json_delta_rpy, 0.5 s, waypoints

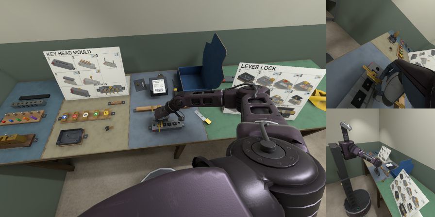R 410 -130 46, 0 0 -100, 26 97 0, 6, tips 15 26 91, 15 51 91, 6 37 53, -8 36 47, -18 35 43. Base. Head -21 58. Camera 115 -28 677, 50 -19 -85, -36 -93 0

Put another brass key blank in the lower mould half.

{"arm": {"position": {"x": -22.1, "y": -8.3, "z": -1.3}, "rotation": {"roll": 0.0, "pitch": 0.2, "yaw": -0.2}, "grip": 0.00, "thumb": {"thumb_x": -0.1, "thumb_y": 7.3, "thumb_z": -3.2}, "index": {"index_x": 1.0, "index_y": -7.6, "index_z": -3.4}, "middle": {"middle_x": 0.0, "middle_y": -0.5, "middle_z": 0.6}, "ring": {"ring_x": -0.1, "ring_y": -1.3, "ring_z": 1.1}, "little": {"little_x": 0.4, "little_y": -0.4, "little_z": 0.0}}, "base": {"forward": 0.5, "left": 0.2, "turn_left": 0.0}, "head": {"pan": 0.1, "tilt": -0.1}}
